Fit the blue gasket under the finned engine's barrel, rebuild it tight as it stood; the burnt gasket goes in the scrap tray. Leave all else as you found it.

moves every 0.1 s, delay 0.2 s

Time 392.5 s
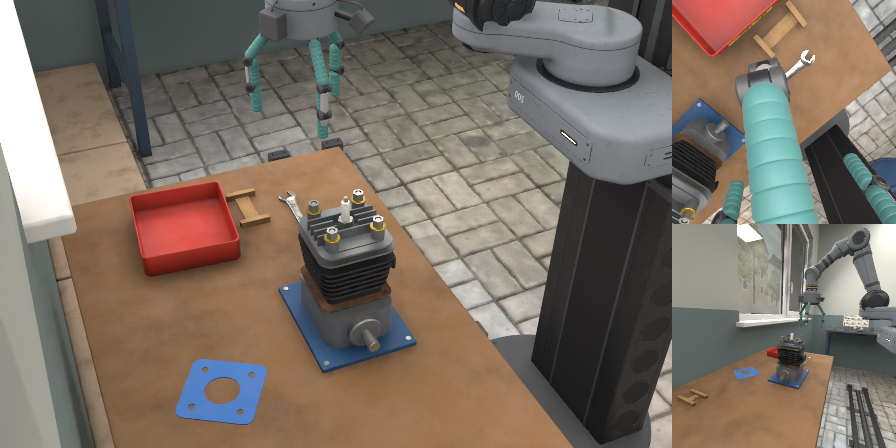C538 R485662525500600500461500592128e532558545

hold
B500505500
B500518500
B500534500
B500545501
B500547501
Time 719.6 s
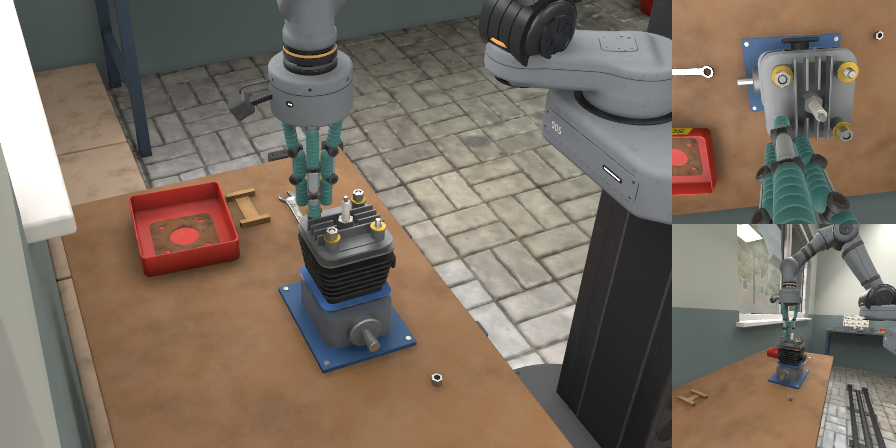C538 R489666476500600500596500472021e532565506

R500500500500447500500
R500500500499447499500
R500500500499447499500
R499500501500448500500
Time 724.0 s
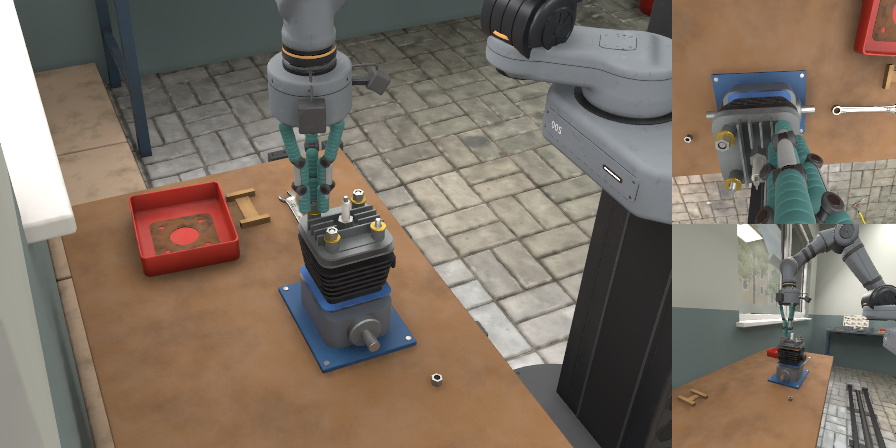C538 R489667475500600500421500561012e531566508

R500500500501552500500
R500500501501553500500
R500500501501553501500
R500500501500553501500
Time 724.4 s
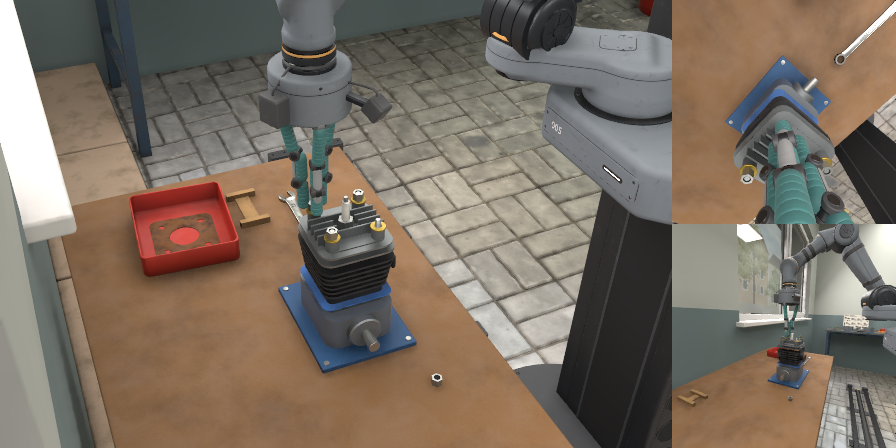C538 R489667475500600500489500599012e531566507

R500500501500553500500
R500500500500552500500
R500500500501552500500e500500500
R500500500501553500500
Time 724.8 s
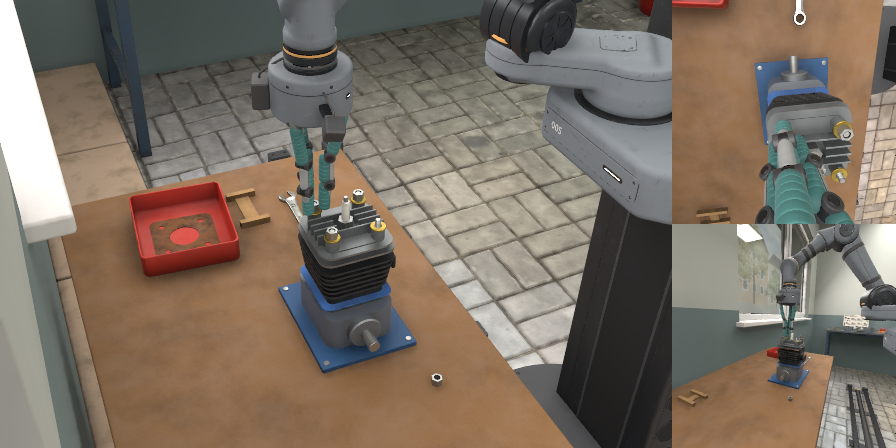C538 R489667475500600499564500577012e532565507

R500500501500552500500
R500500501500544500500
R500500500500536500500
R500500500501534500500
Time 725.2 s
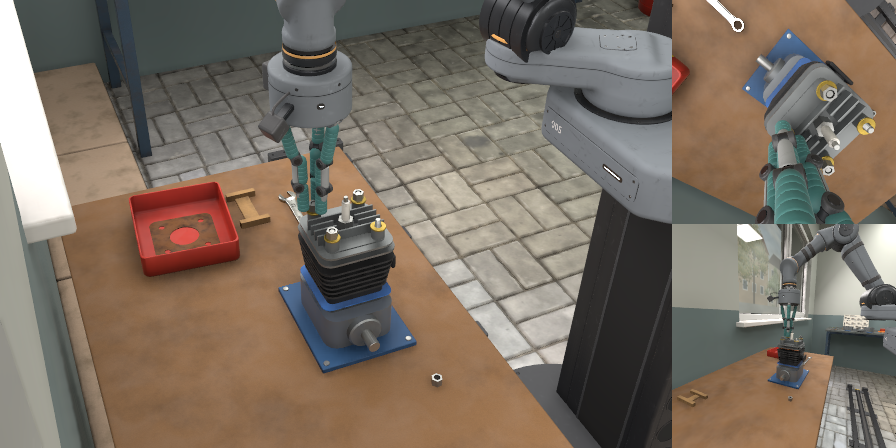C538 R489667475500600500600500510012e532565506

R500500500501531500500
R500500500500519500500
hold
hold
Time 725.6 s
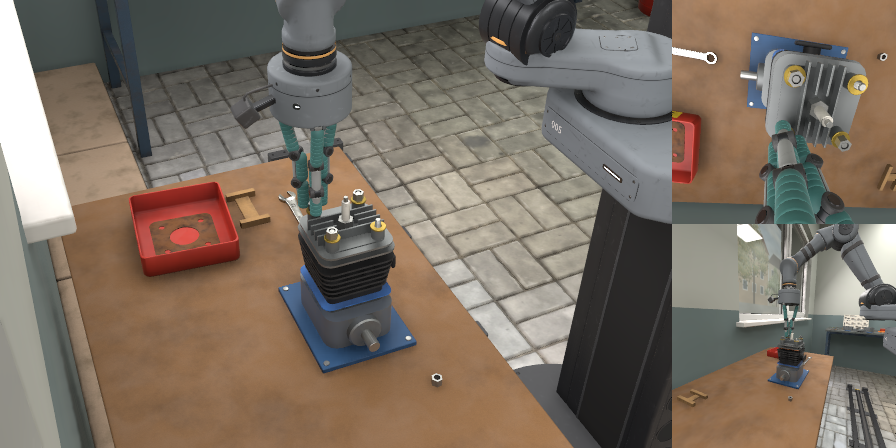C538 R489667475500600500593500464012e532565505

R500500501500500500514
hold
hold
hold
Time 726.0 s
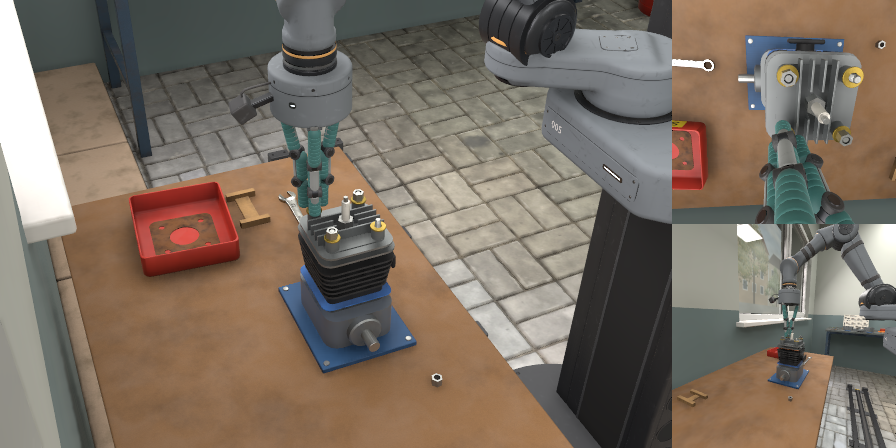C538 R489667476500600500592500461016e532565506

R500499499
R500494499
R501487499
R506476496500494500500
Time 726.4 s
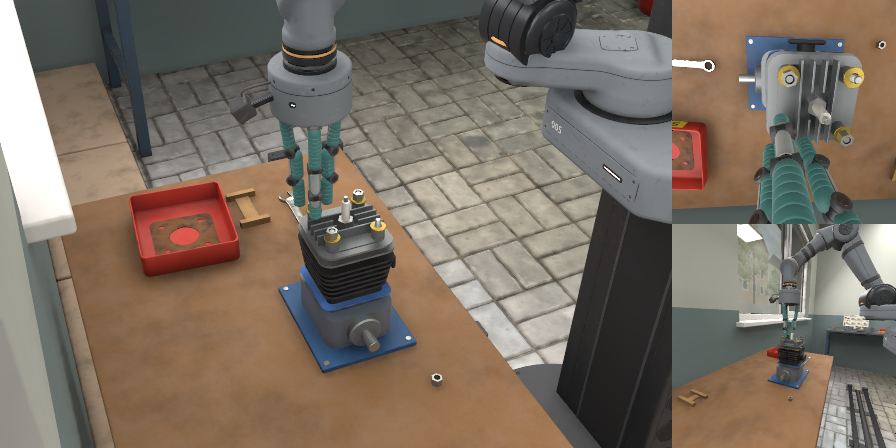C538 R489666476500600500592500462026e532564506

R512469490500486500500
R523477479500473500500
R533491470501461500500
R537502466501455500500
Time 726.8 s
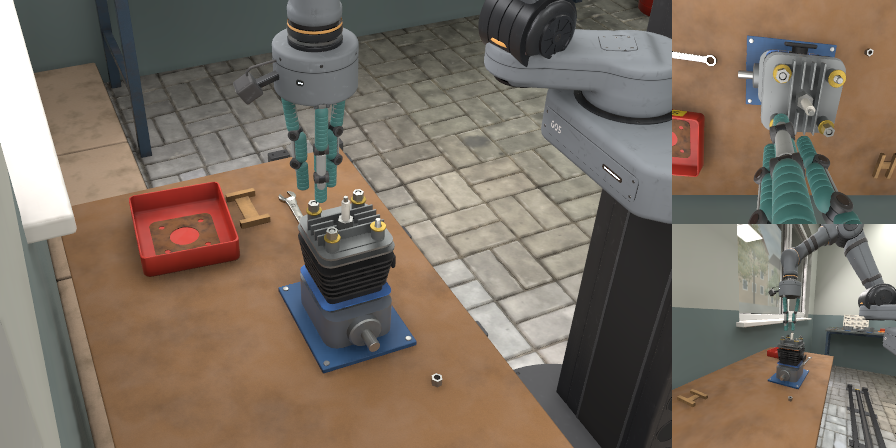C538 R493656473500600499597500476026e539561506

R536508467500454499500
R535514469500455499500
R533521472500455499500
R528530476500455499500e501509482
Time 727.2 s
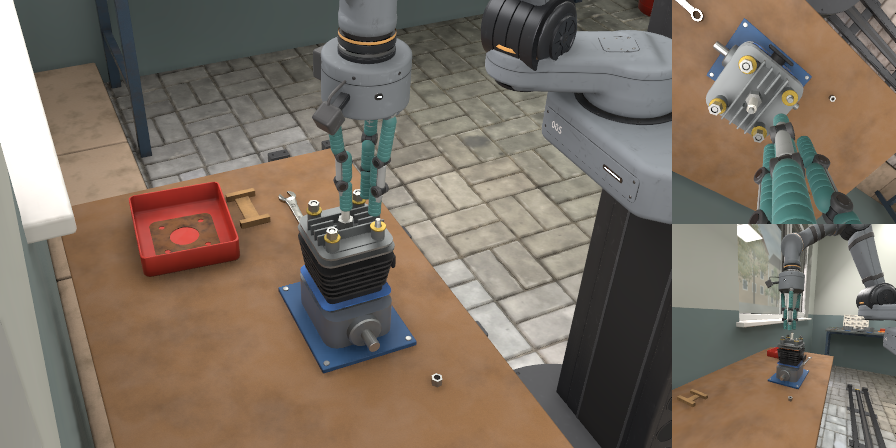C538 R509657458500600500591500542026e544560499

R522538481499455499500
R517543486499456499500
R515545486499456499500
R514546486499455499500
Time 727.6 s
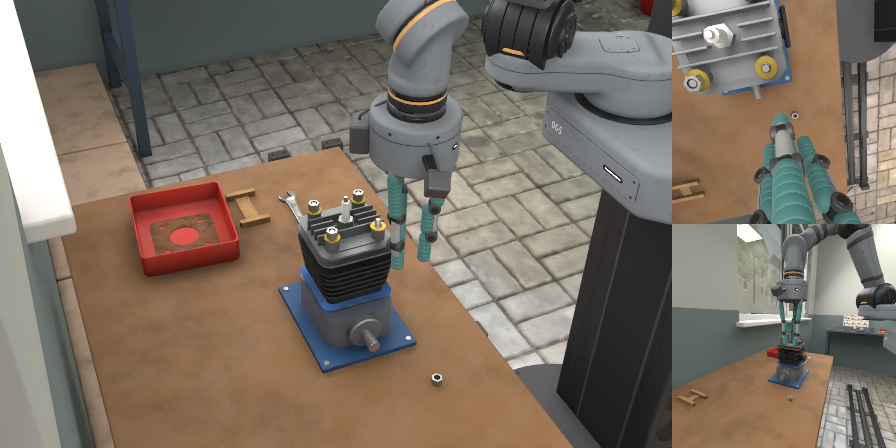C538 R521671449500600501543499590026e544565489

R514545487499455500500
R513543489499458500500
R512540489499462499500
R508532492499474499500
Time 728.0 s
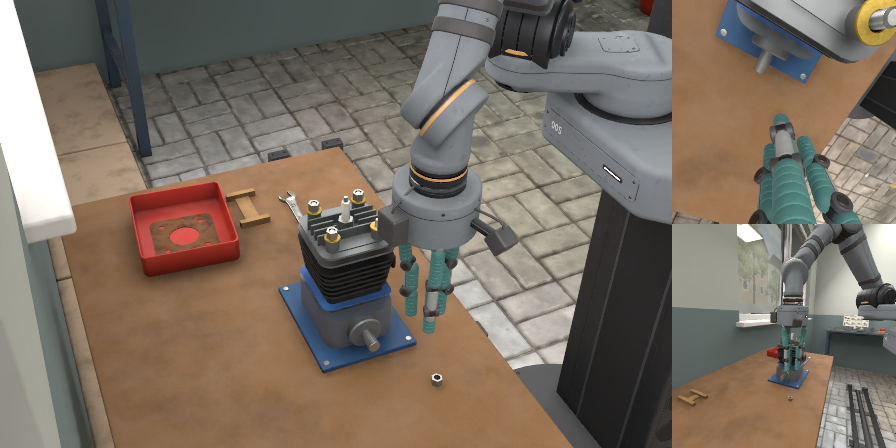C538 R527692443500600501476499597026e542574476

R504522496499487500500
R501511499
R500503500499499500500
hold
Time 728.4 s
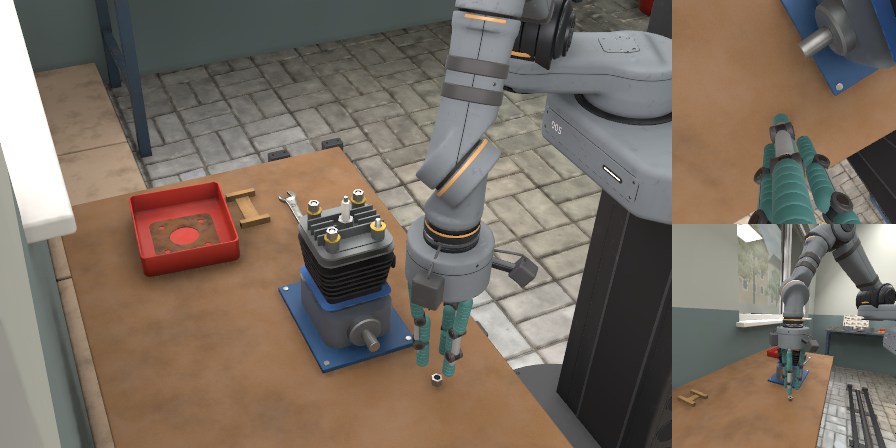C538 R531704440500600501445499584026e542581470

hold
R500508500500501500500
R500515500500502500500
R500516500
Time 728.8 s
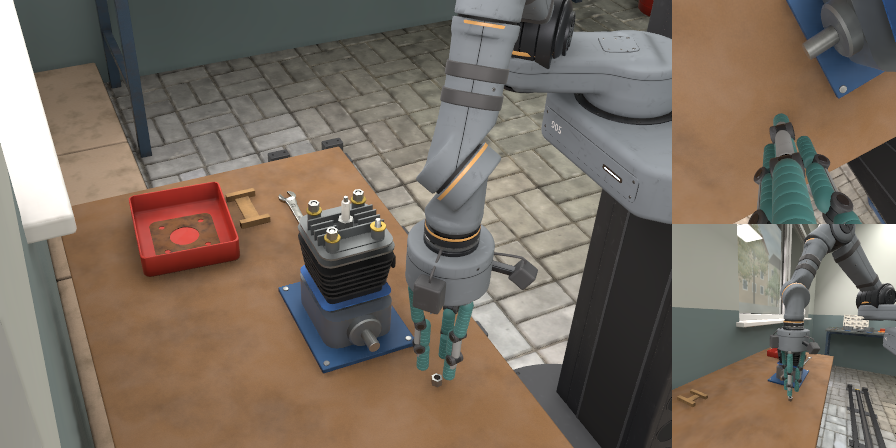C538 R530705440500600500445500584026e541582469

R500514500
R500508500
hold
hold
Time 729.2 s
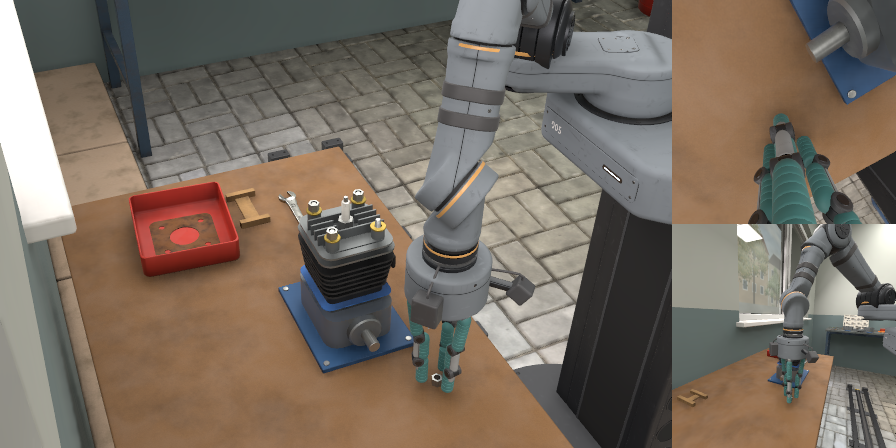C538 R531711440500600501447500585026e540586467

R500500501500500500474
hold
R500500500
hold
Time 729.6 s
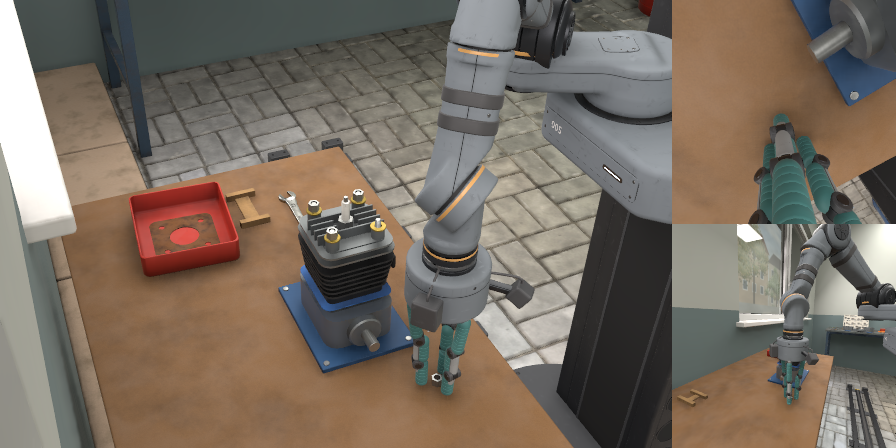C538 R530711440500600500447500585021e540586467

hold
hold
hold
hold
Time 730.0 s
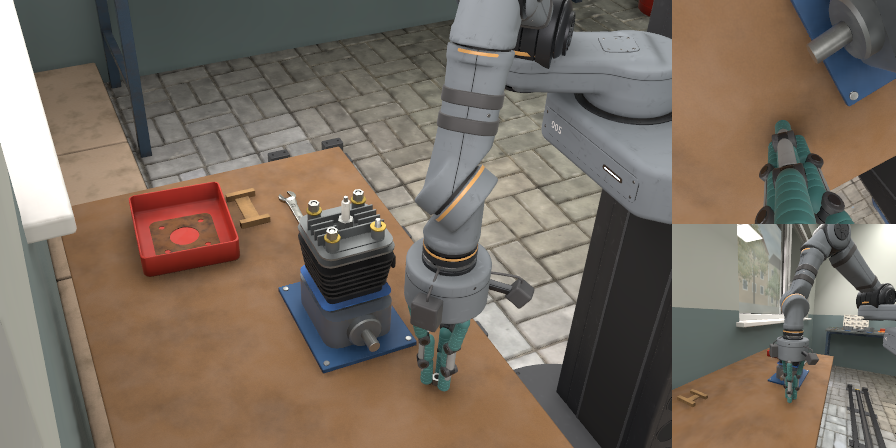C538 R530711440500600500447500585012e540586467

R500489500
R499477501500497500500
R497465504500484500500
R495458508500469500500
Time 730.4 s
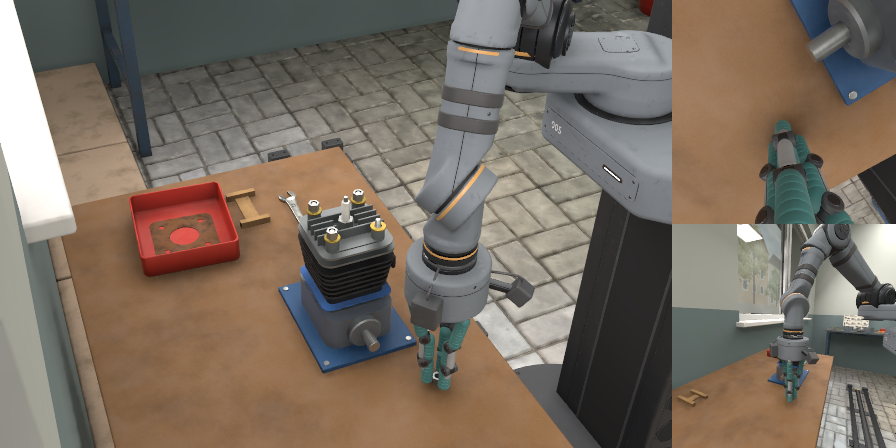C538 R530708440500600500446500584012e541582469

R492456512501459499500
R489456515501454499500
R488456515501453500500
R489457516501453500500
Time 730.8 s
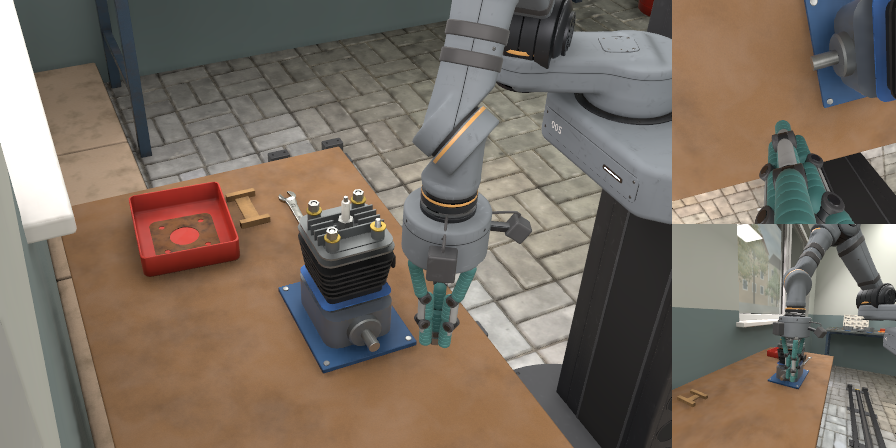C538 R528690444500600499413500549012e543570482

R489457515501453500500
R488457516501452500500
R485461520501452499500
R482466524501453499500
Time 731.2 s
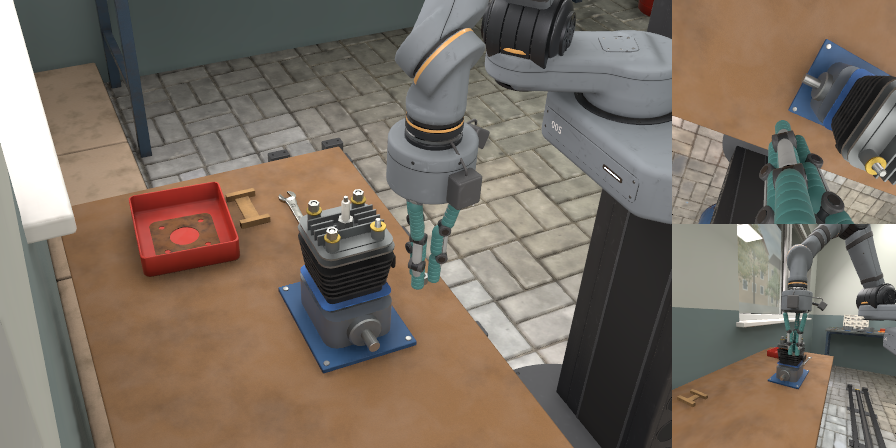C538 R523670451499600499402499479012e546562496

R478473530501453500500
R476482532501455500500
R483501524501468500500
R491518513501484500500
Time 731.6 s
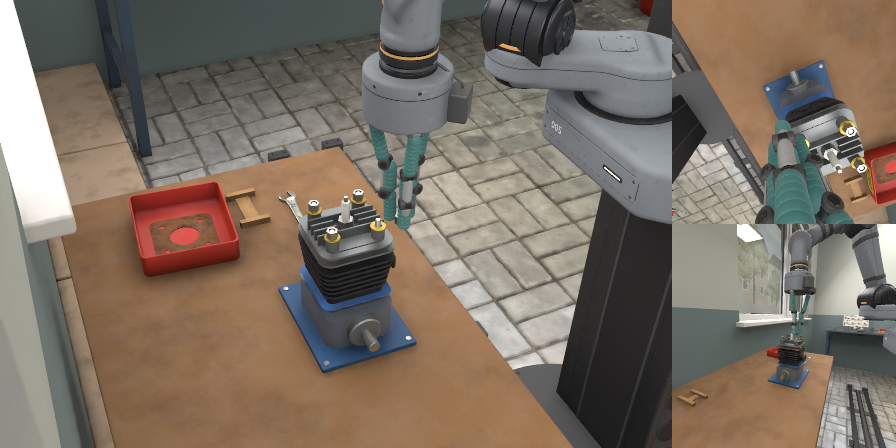C538 R513656464500600499447500415012e547559507

R496521504501493500500
R499516500
R500511500
R500508501
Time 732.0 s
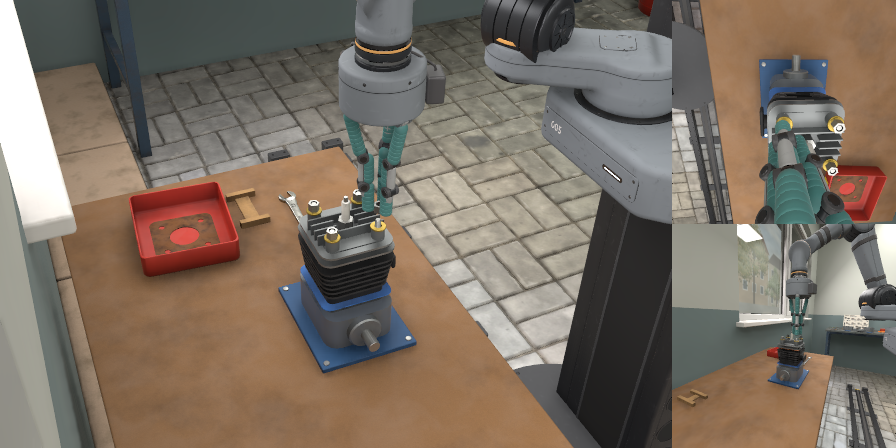C538 R510663467501600501460501408012e544561506

R500504500
hold
hold
R500501501500522500500
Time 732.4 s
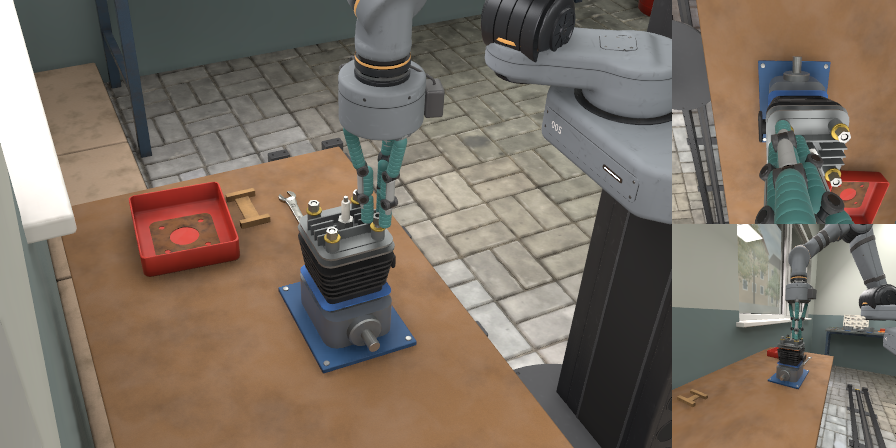C538 R510665467500600500460500408012e543561506

R500501501500544501500
R500501500500552501500e500502502
R500501500500553500500
R500501501500553500500
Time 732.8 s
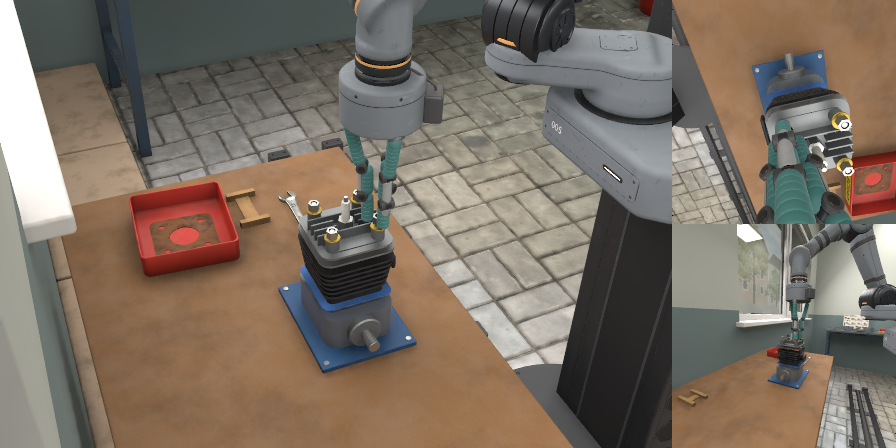C538 R511665467499600500426500433012e543561506

R500501501500552500500
R500501501500552500500
R500501501500552500500
R500501500500552500500
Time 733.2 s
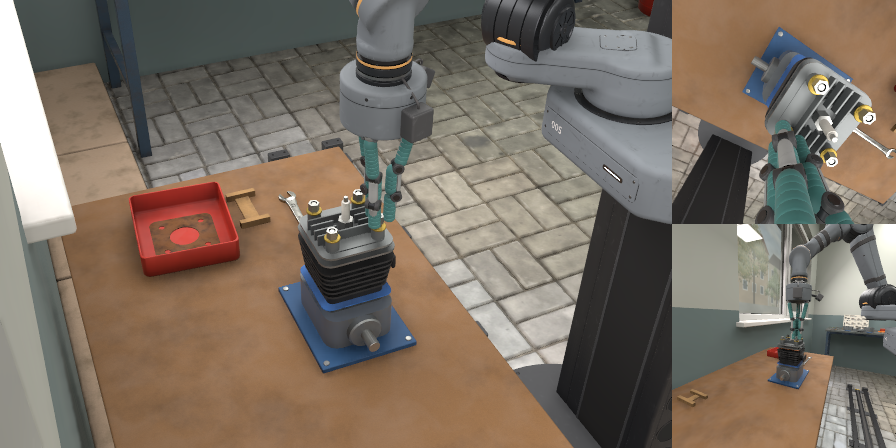C538 R510665467500600500400500506012e543561506

R500501501500552500500
R500501501500552500500
R500501501500552500500
R500501501500552500500
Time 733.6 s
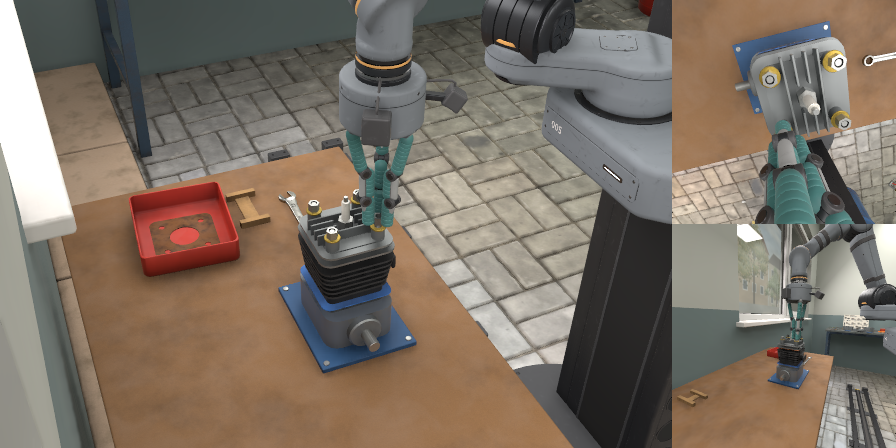C538 R510665467500600500434500575012e543560505

R500501500500552500500
R500501500501553500500
R500501501501553500500
R500500501500552500500
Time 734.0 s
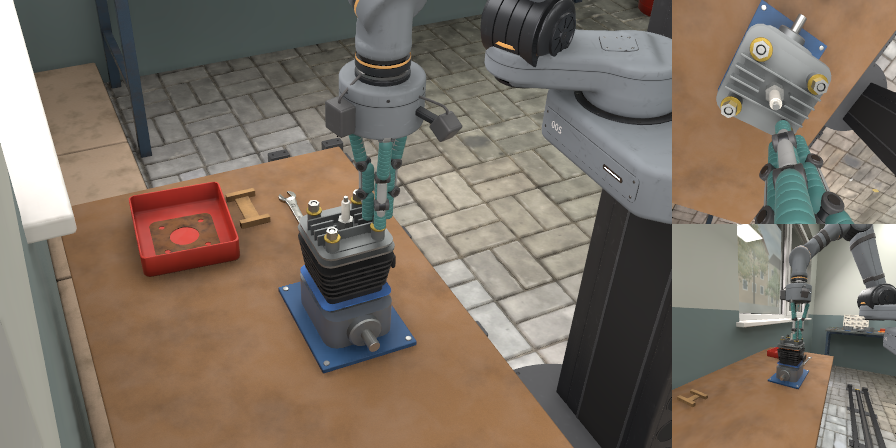C538 R510665467500600500508500600012e544560504

R500500501500552500500
R500500500501552500500
R500500500501552500500
R500500500501552501500e501500500
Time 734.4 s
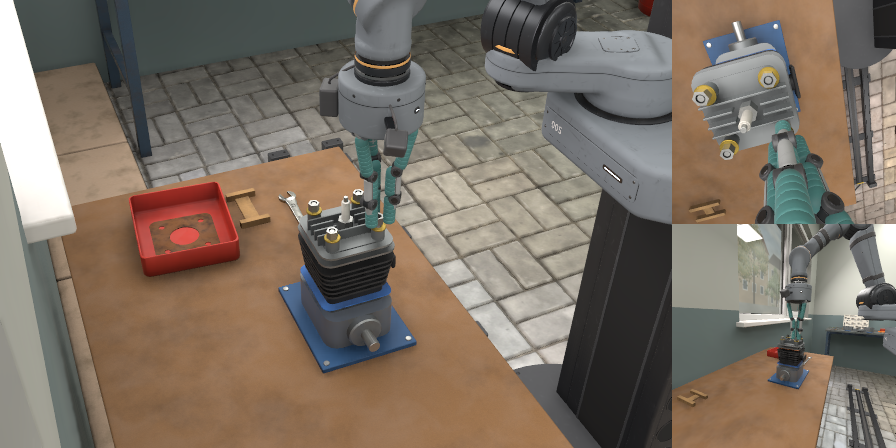C538 R510666467500600499577500564012e544559503

R500500501501552501500
R500500501500552500500
R500500500500548500500
R500500500500530500500
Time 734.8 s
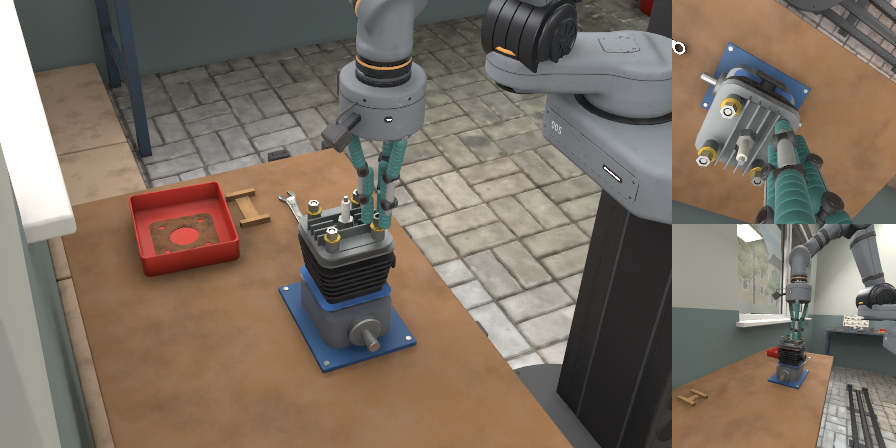C538 R510666467500600500600500490012e545559503

hold
hold
R500500500500500500500
hold
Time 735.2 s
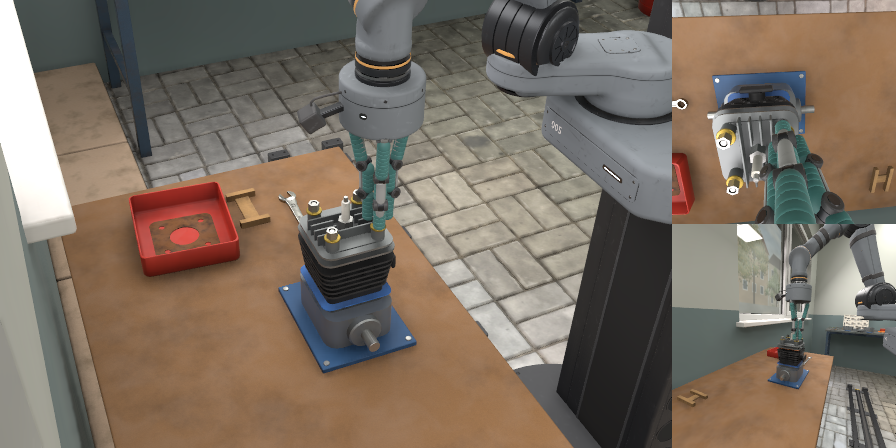C538 R510666467500600500589500455012e545559502

R500500500500500500510
R500500500500500500509
hold
hold
R500500500500497500500
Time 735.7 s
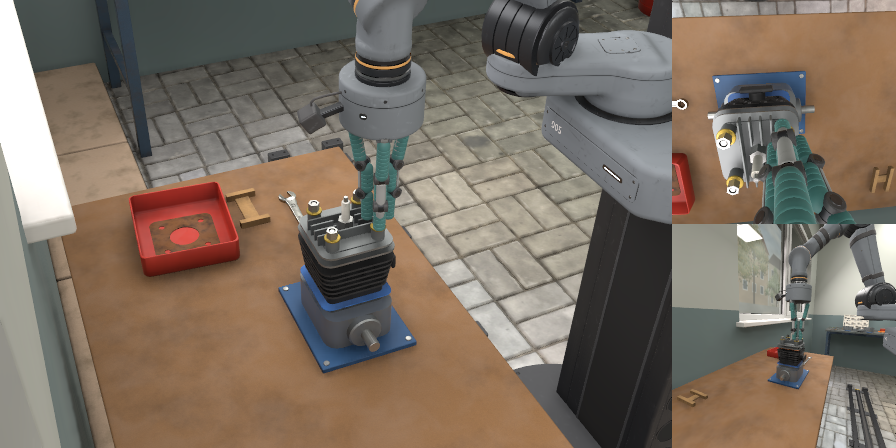C538 R510666467500600500589500455021e545559502

R500500500500478500500
R500500500500458500500
R500500501500449500500
R500500501500447500500
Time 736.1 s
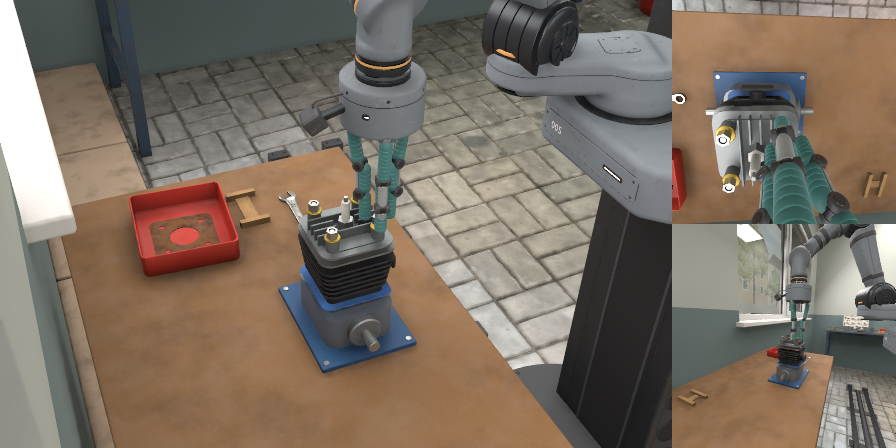C538 R510666467500600500597500477021e545559502

R500500500500447500500
R500500500500447499500
R500500500500447499500
R500500500499447500500
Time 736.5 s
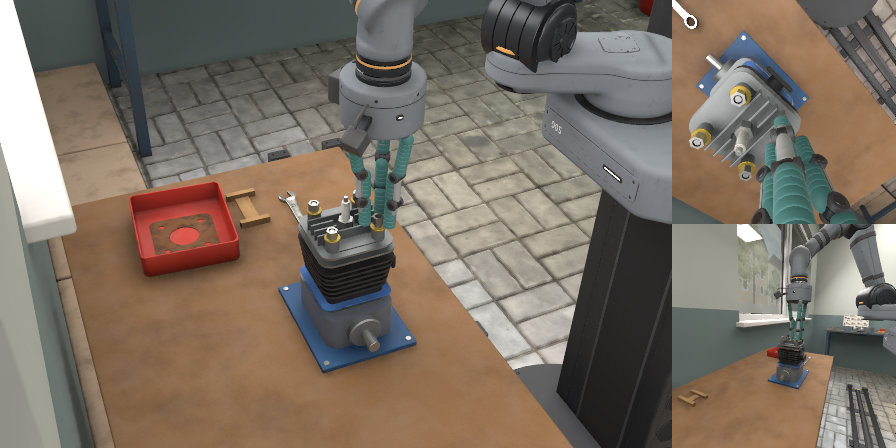C538 R511666467500600500584500554021e544559503

R500500500499447500500
R500500500500447500500
R500500500500447499500
R500500500500447499500
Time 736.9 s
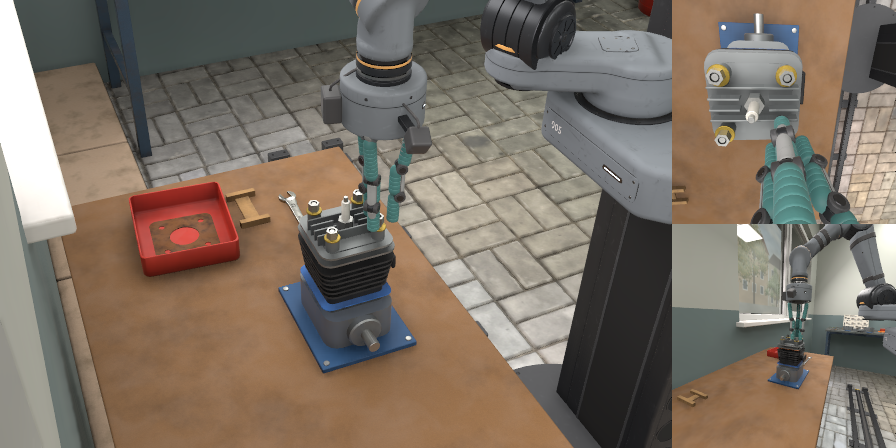C538 R511666467500600500519500598021e544560504

R500500500500448500500
R500500500500448500500
R500500500500447500500
R500500500500447499500
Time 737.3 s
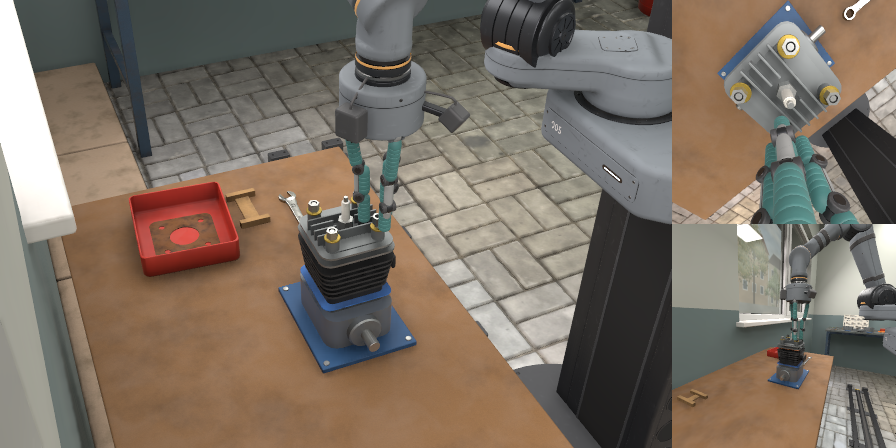C538 R511666467500600500443500582021e544560505

R500500500500447499500
R500500500500447500500
R500500500500447500500
R500500500500448499500
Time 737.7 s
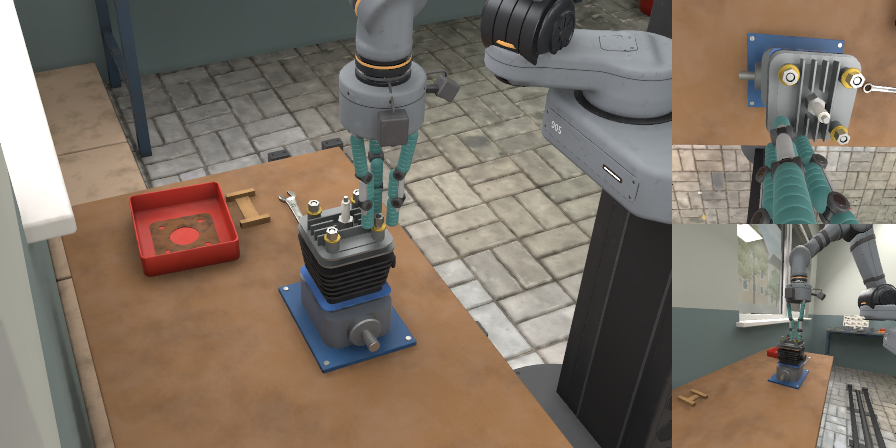C538 R511666467500600500401500516021e543561505

R500501500500448499500
R500500500500447500500
R500500500500447500500
R500500500500447500500
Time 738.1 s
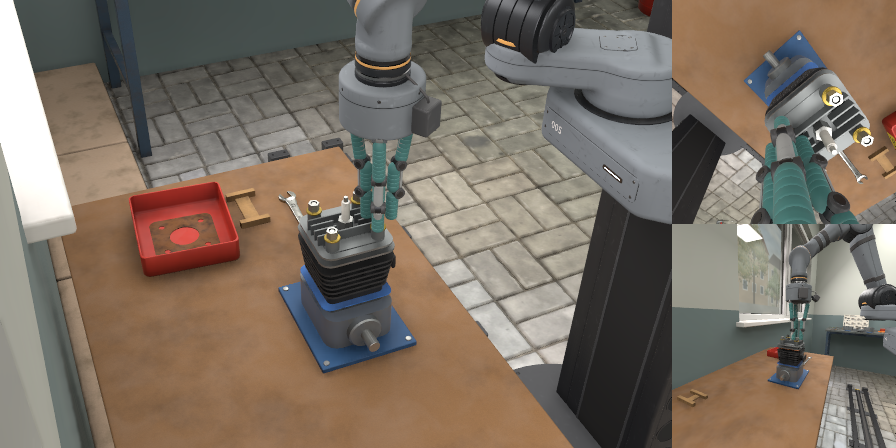C538 R511666467500600500420500440021e543561506

R500500500500447500500
R500500500500451500500
R500500500500470499500
R500500500500490500500
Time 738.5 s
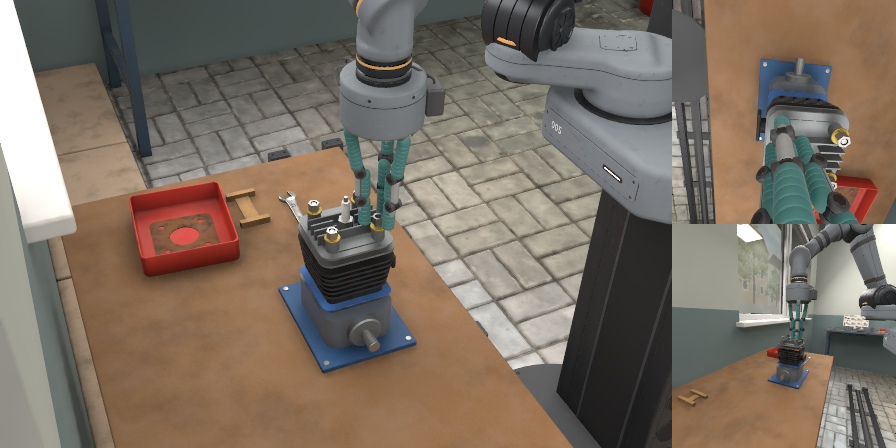C538 R511666467500600500488500401021e543561506

R499500500500499500500
R500500500500500500479
hold
hold
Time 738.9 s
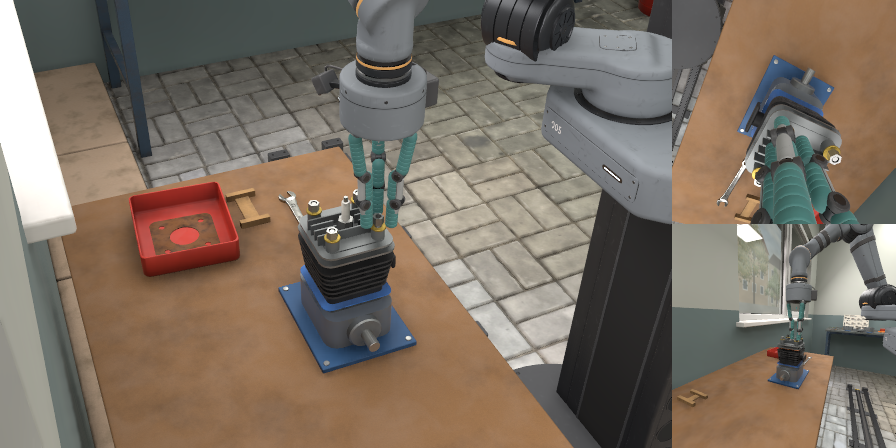C538 R510666467500600500506500400021e543561506

hold
hold
hold
R500500500500504500500
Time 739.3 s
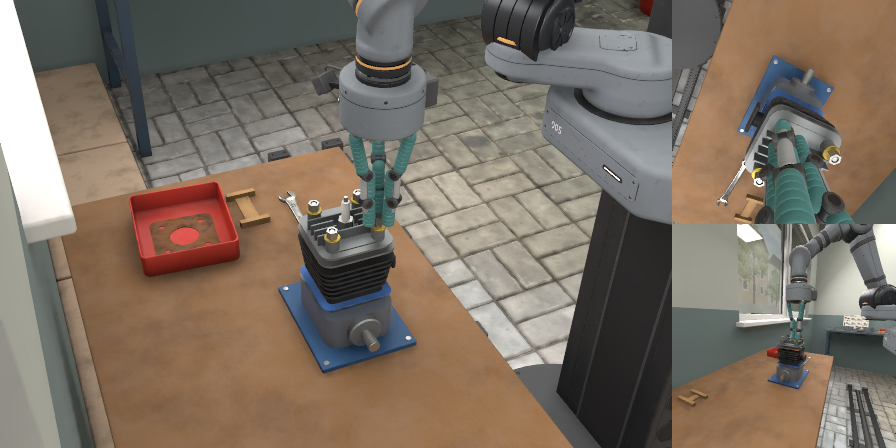C538 R510666467500600500506500400012e543561506

R500500500500522500500
R500500501500542500500e500502503
R500500501500551500500
R500500501500553500500
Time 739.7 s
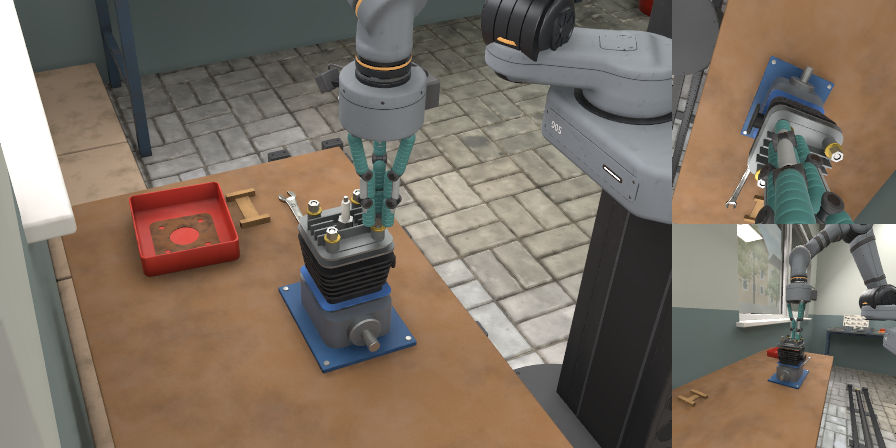C538 R510666467500600500482500402012e543562506

R500500500500553500500
R500500500500553500500
R500500500500553500500
R500500501500553500500
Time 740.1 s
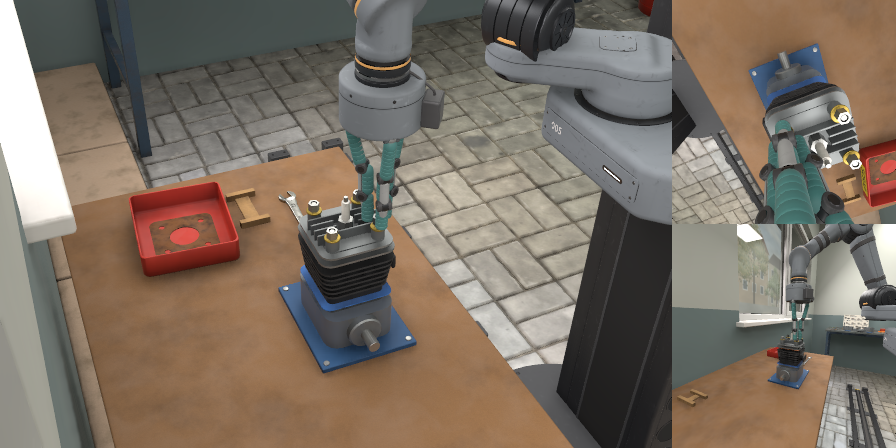C538 R510666467500600500417500444012e543561506

R500500501501553500500
R500500501501553500500
R500500501500552501500
R500500500500552501500
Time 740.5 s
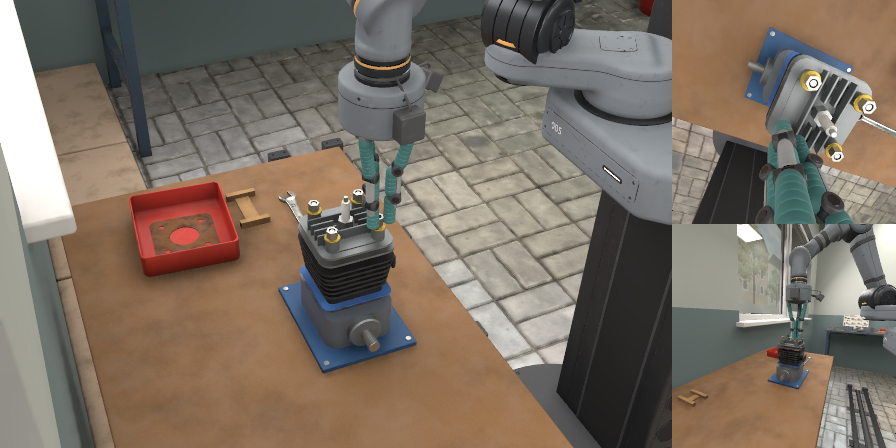C538 R510666467500600500402500522012e543561505

R500500500500553500500
R500500500500553500500
R500500501500553500500e499500501
R500500501500553500500
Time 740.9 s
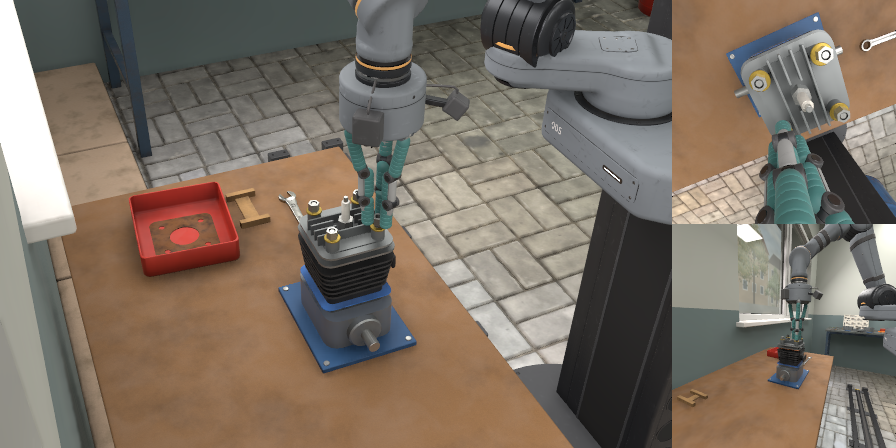C538 R510666467500600500448500585012e544560504

R500500501500553500500
R500500500501553500500
R500500500501553500500
R500500501500553500500
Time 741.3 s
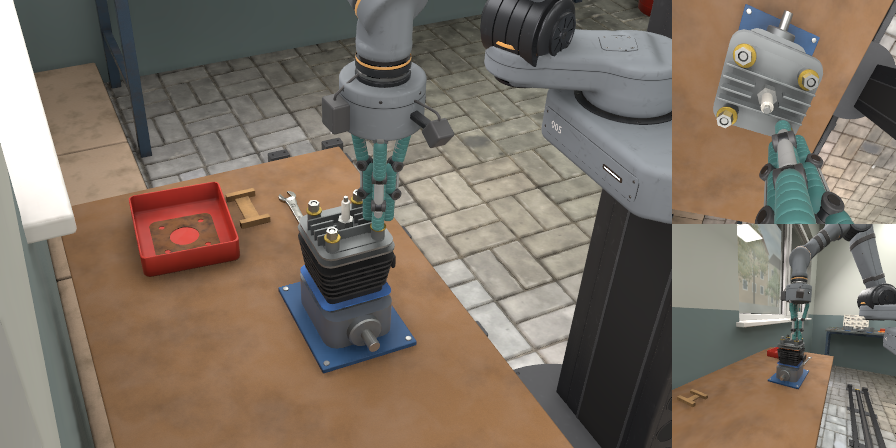C538 R510666467500600500526500597012e544560504

R500500501500552500500
R500500501500552500500
R500500500501553500500
R500500500501553500500
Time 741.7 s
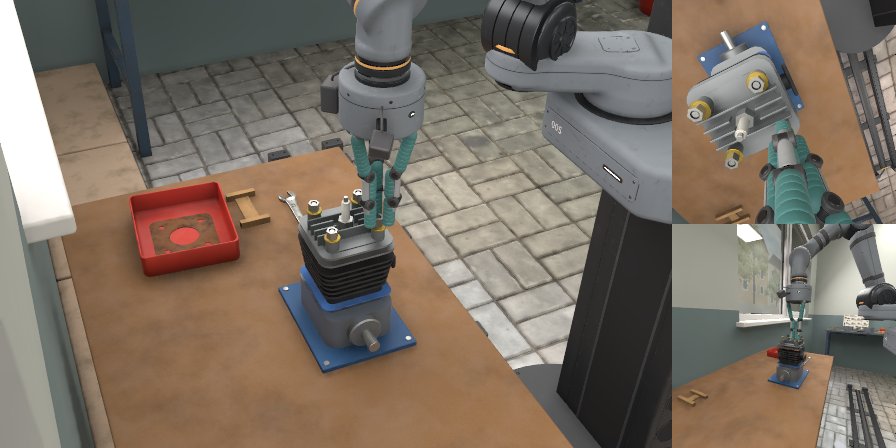C538 R510666467500600499587500549012e544559503

R500500500501553501500
R500500500501549501500e501500500
R500500501500530500500
R500500501500511500500
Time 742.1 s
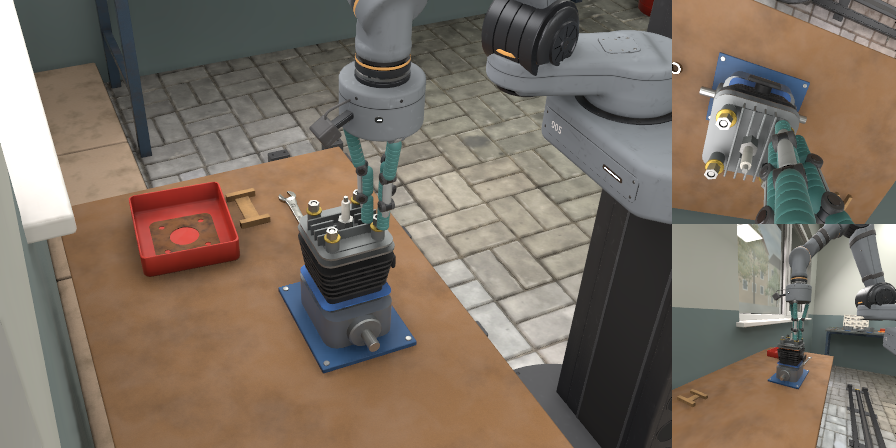C538 R510666467500600500596500471012e545559502

R500500500500502500500
hold
R500500500500499500510
R500500500500500500509
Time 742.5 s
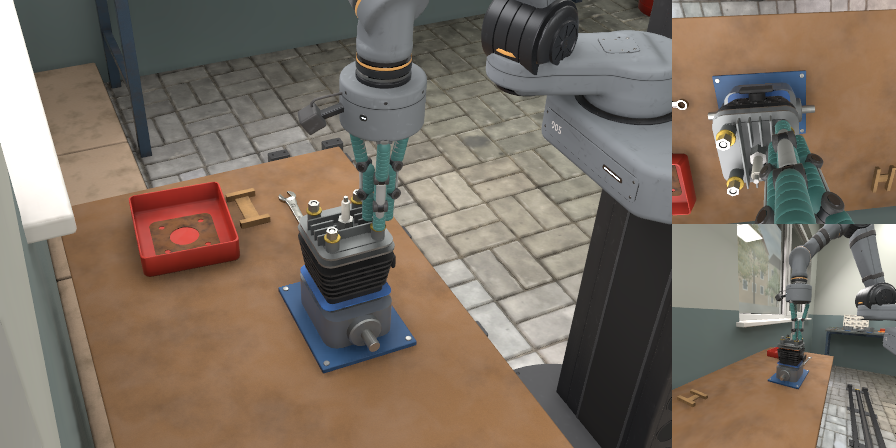C538 R510666467500600500589500454012e545559502

R500500500500500500500
hold
R500500500500496500500
R500500500500478500500
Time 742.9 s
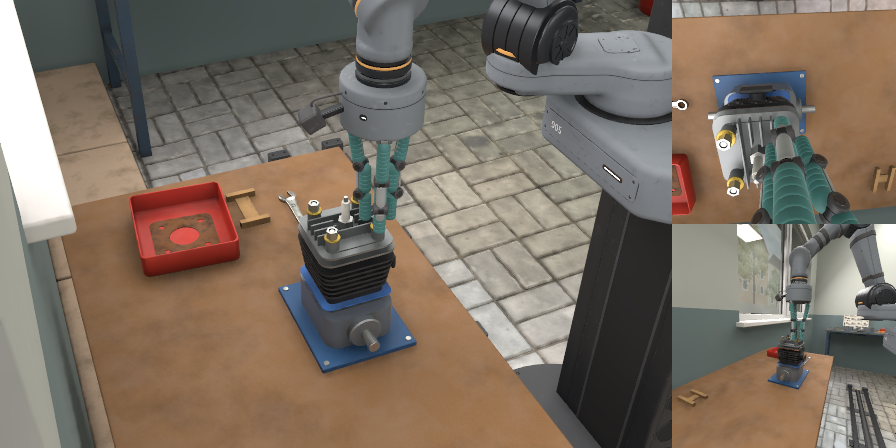C538 R510666467500600500589500455021e545559502

R500500500500458500500
R500500500500448500500
R500500500500447499500
R500500500500447499500
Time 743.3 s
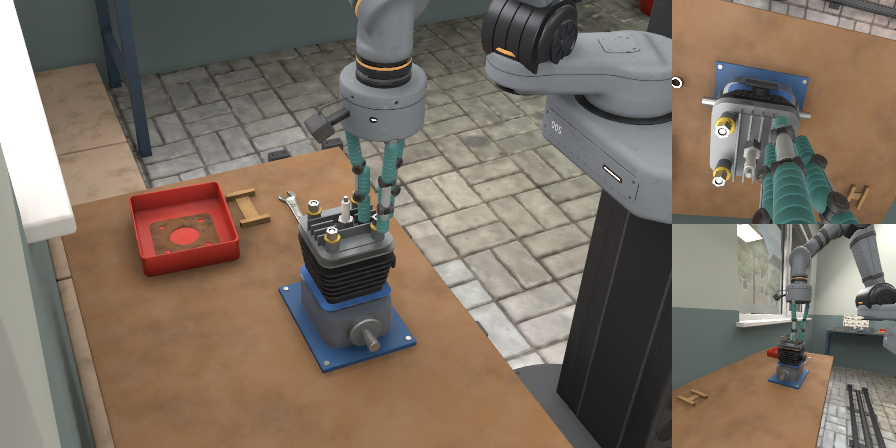C538 R510666467500600500600500496021e544559503

R500500500500447500500
R500500501499447500500
R500499501500448500500
R500500500500448500500
